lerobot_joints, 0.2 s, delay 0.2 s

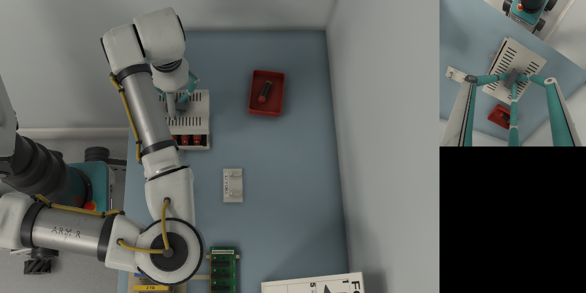R joints 95 22 -80 127 94 -98 20, 429 50 109, 0 1 -100, 8 100 1, 14, tips 0 -17 199, 8 9 197, -8 9 197. Torso joints 264. Camera 495 -417 1071, 3 35 -94, 100 -8 0
{"j1.pos": 95.1, "j2.pos": 21.7, "j3.pos": -80.2, "j4.pos": 126.9, "j5.pos": 94.3, "j6.pos": -98.1, "j7.pos": 19.7, "grip.pos": 8, "thumb_x.pos": 0.0, "thumb_y.pos": -16.8, "thumb_z.pos": 198.9, "index_x.pos": 8.0, "index_y.pos": 9.0, "index_z.pos": 197.4, "middle_x.pos": -8.0, "middle_y.pos": 9.0, "middle_z.pos": 196.9, "t1.pos": 264.2}

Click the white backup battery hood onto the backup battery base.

{"j1.pos": 93.9, "j2.pos": 24.1, "j3.pos": -81.0, "j4.pos": 128.7, "j5.pos": 93.3, "j6.pos": -97.9, "j7.pos": 19.0, "grip.pos": 0, "thumb_x.pos": 0.0, "thumb_y.pos": -2.9, "thumb_z.pos": 194.3, "index_x.pos": -1.0, "index_y.pos": -0.9, "index_z.pos": 193.3, "middle_x.pos": -0.4, "middle_y.pos": -0.5, "middle_z.pos": 192.7, "t1.pos": 264.2}
